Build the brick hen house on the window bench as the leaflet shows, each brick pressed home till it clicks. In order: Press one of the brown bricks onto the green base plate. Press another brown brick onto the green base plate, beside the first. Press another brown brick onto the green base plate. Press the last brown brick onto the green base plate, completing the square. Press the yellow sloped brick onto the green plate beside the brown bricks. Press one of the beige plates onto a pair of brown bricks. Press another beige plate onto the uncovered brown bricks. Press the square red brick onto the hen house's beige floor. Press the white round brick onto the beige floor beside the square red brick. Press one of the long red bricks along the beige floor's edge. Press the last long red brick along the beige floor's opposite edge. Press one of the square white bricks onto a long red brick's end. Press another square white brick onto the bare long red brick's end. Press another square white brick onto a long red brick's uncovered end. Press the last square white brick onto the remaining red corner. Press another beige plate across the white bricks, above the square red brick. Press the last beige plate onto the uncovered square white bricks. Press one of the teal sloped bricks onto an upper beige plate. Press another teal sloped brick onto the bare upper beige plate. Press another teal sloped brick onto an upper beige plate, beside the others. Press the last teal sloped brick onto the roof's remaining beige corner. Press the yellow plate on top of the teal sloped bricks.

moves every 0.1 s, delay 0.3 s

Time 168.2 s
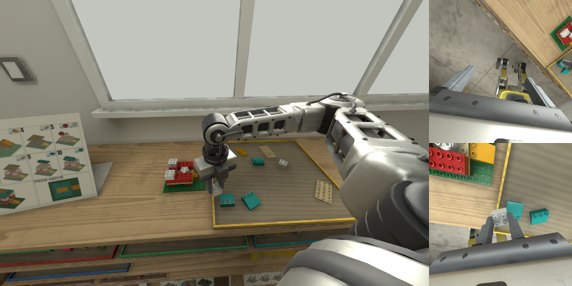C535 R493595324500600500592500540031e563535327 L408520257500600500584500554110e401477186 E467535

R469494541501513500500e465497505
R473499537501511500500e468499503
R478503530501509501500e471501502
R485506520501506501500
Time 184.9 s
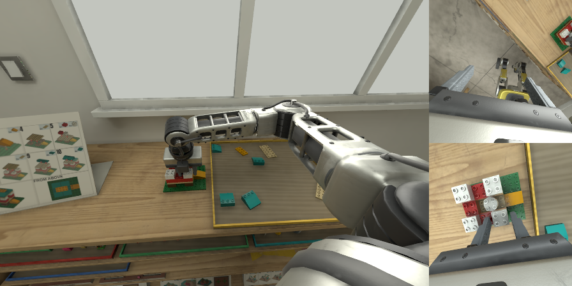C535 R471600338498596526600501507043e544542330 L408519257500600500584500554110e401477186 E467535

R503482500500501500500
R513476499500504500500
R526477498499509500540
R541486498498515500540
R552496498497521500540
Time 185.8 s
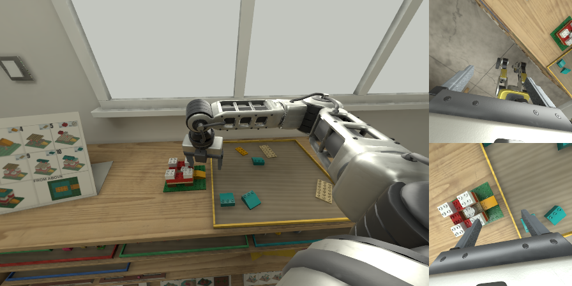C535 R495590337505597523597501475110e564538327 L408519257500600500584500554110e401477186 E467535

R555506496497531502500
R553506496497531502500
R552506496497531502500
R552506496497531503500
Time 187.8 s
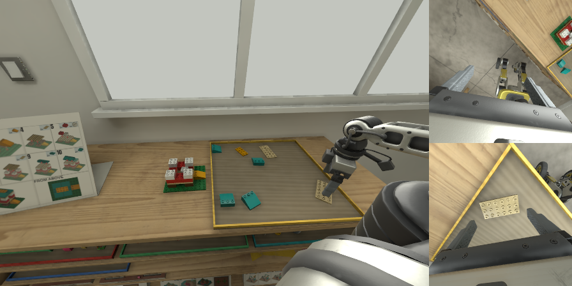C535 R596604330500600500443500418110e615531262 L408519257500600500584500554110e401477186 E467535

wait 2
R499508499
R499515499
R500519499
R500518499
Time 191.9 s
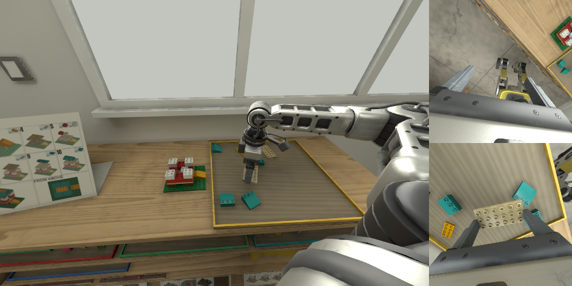C535 R521596338501600500476500403095e586538315 L408519257500600500584500554110e401477186 E467535

R448495506501492500500e452497521
R448495506500492500500e451496517
R448495505500492501500e450497513
R448496505500493501500e449499509
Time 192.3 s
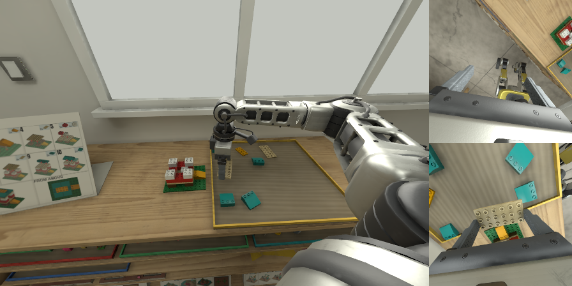C535 R498593340501600500488500401095e566538326 L408519257500600500584500554110e401477186 E467535

R449497506501493501500
R450498506501494501500
R456501505500495500500
R464503504500496500500
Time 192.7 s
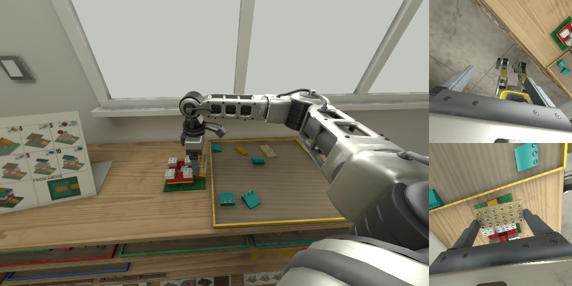C535 R475591343500600499500499400095e543536331 L408518257500600500584500554110e401477186 E467535

R476506503501497501500
R487507502
R494506501
R496504500
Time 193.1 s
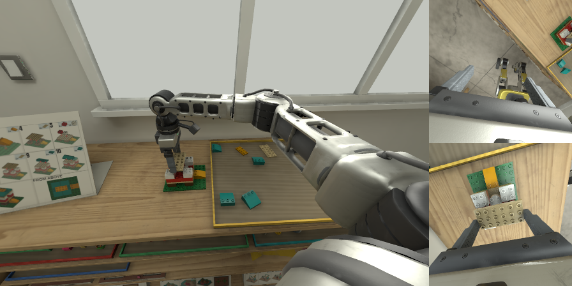C535 R457591345500600500507500400095e527537329 L408518257500600500584500554110e401477186 E467535

hold
hold
hold
hold
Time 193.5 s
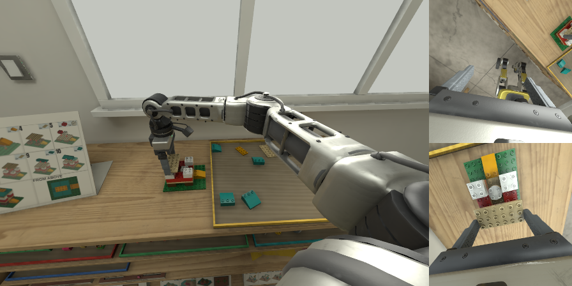C535 R454594345500600500508500400095e525538329 L408518257500600500584500554110e401477186 E467535

hold
R501502501
R502505502
R502506501
R501505500
R501503499
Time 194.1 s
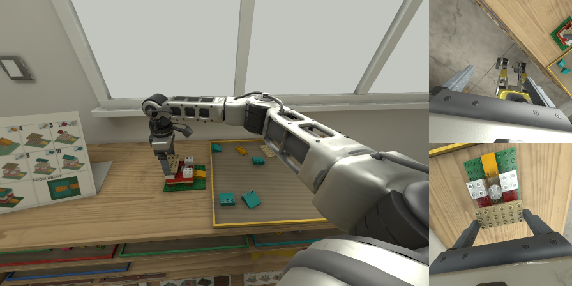C535 R455594346500600500508500400095e525538329 L408518257500600500584500554110e401477186 E467535

hold
R501501501
R501501502
R499501502
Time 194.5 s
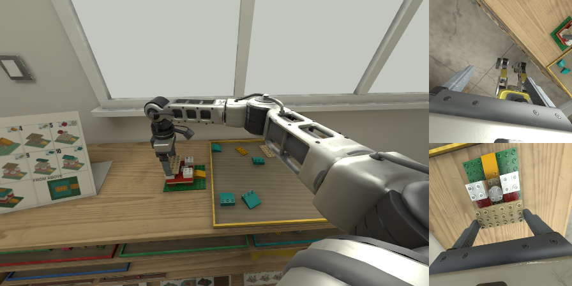C535 R455596346499600500508500400095e526539329 L408518257500600500584500554110e401477187 E467535

R498502501
R498502499
R499501497
R500501497
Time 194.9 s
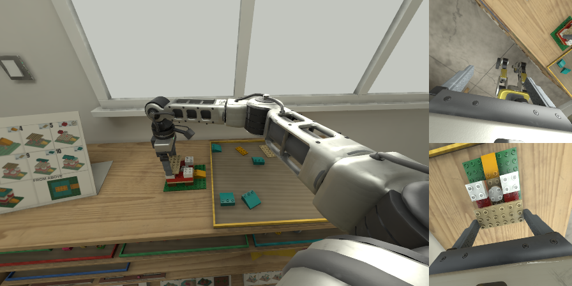C535 R455596346500600500508500400095e525539329 L408518257500600500584500554110e401477187 E467535

R501502499
R501506501
R501510501
R500514501
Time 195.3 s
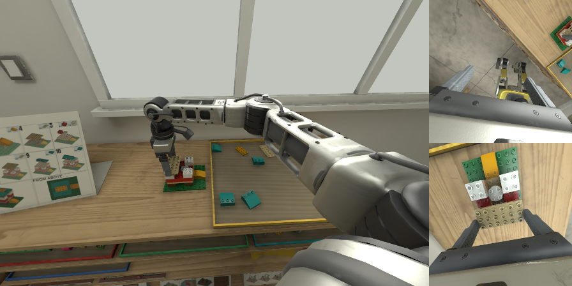C535 R455596346500600500508500400095e526539329 L408518257500600500584500554110e401477186 E467535

R501518501
R501516501
R501515501
hold
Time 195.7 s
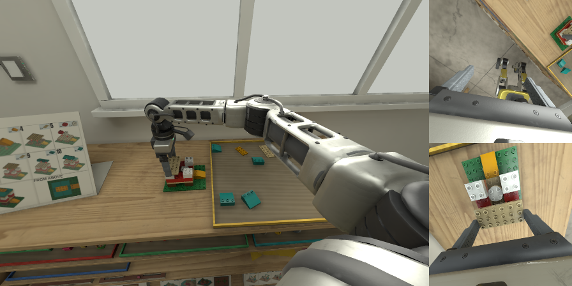C535 R455597346499600500508500400095e525540329 L408518257500600500584500554110e401477187 E467535

hold
R501508501
R501503501
R501499501
R501497501
R500496500
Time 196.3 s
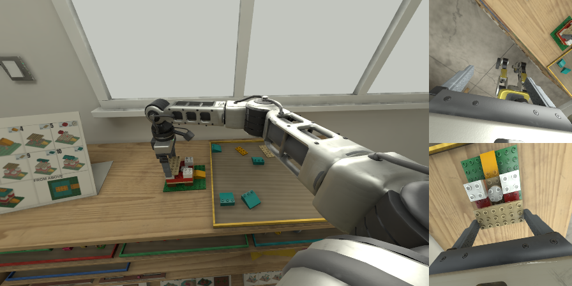C535 R455597346499600500508501400095e526539329 L408518257500600500584500554110e401477187 E467535

hold
hold
hold
R500501500
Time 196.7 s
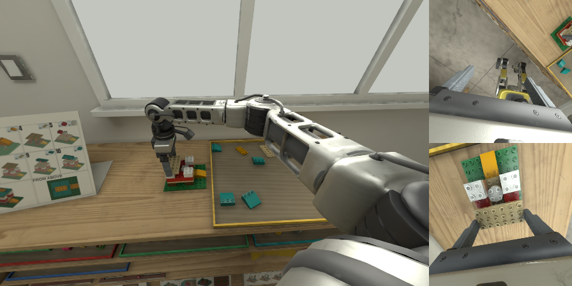C535 R455596346500600500508500400095e526539329 L408518257500600500584500554110e401477186 E467535

R500503500500500500514
R500502500500500500512
hold
hold
hold
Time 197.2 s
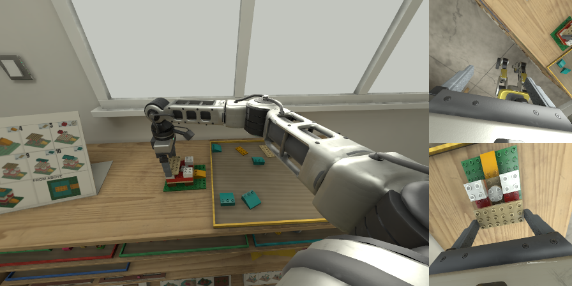C535 R455597346499600500508500400109e526539329 L408518257500600500584500554110e401477186 E467535

hold
R501492500
R503482501
R512477505
R523478509500499500503
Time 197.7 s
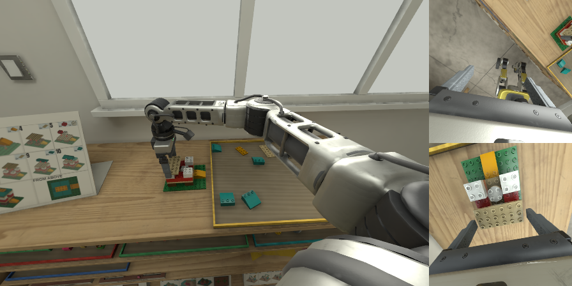C535 R455596346500600500508500400107e526539329 L408518257500600500584500554110e401477186 E467535

R537486515
R546494519500499500500
R550502520499498500500
R551506519
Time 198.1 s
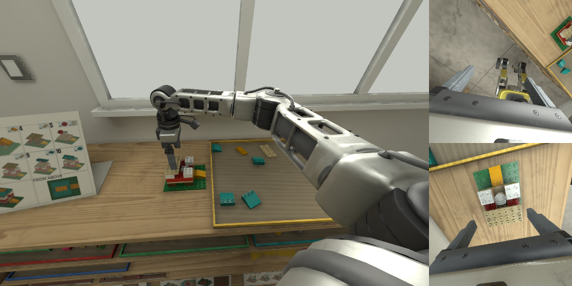C535 R465587350499600501508501400110e535535331 L408518257500600500584500554110e401477186 E467535

R551508519500499499500
R551508520500498499500
R551510520500498499500
R550510520500498500500
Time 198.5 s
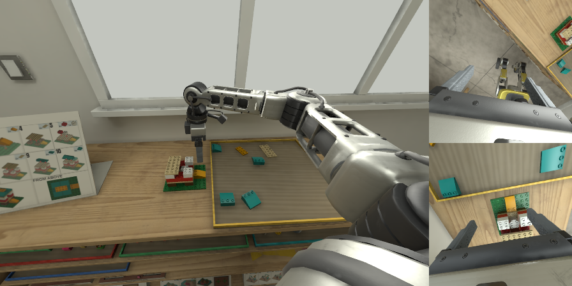C535 R487589358499600500511500401110e554536329 L408518257500600500584500554110e401477186 E467535

R550510520500498500500
R550510520500498500500e526499490
R550510520500498499500
R550510520
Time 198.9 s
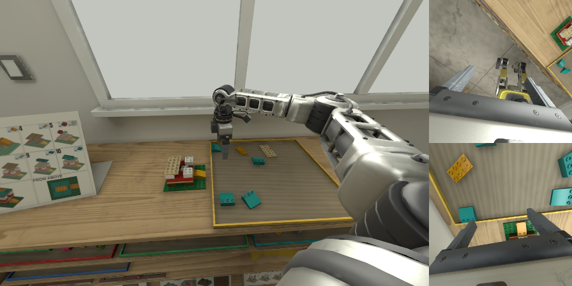C535 R509593367499600500514500401110e569538325 L408518257500600500584500554110e401477186 E467535

R551510520500498500500
R550509520500498500500
R550508520
R549508519500499500500
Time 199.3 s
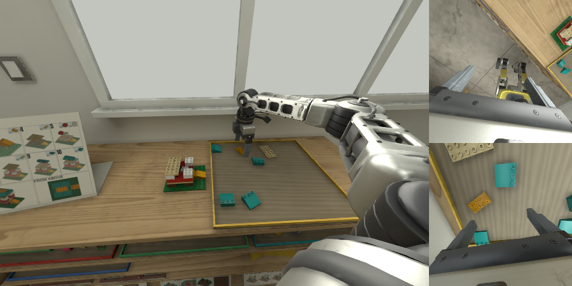C535 R532598375500600500517500401110e578539320 L408519257500600500584500554110e401477186 E467535

R543508517500498500500
R535508514
R524510510
R515511506
